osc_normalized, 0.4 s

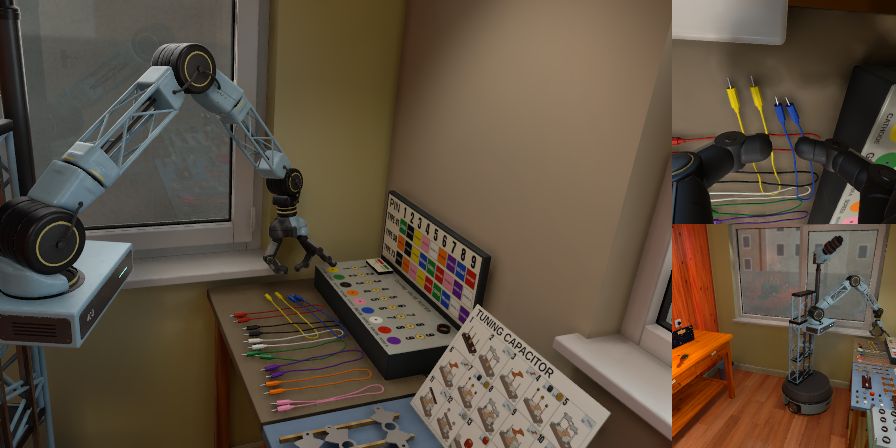R 560 513 852, 13 -12 -98, 93 37 8, 20, tips 0 -23 158, 30 125 157, 0 20 160, -30 125 157. Base. Camera 609 -1118 1631, 4 93 -35, 100 -2 8

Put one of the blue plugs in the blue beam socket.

[-0.007, -0.014, -0.073, 0.153, -0.174, -0.959, 0.73, 0.000, 0.000, 0.000, 0.000, 0.000, 0.000, 0.000, 0.000, 0.000, 0.000, 0.000, 0.000, 0.000, 0.000, 0.000]
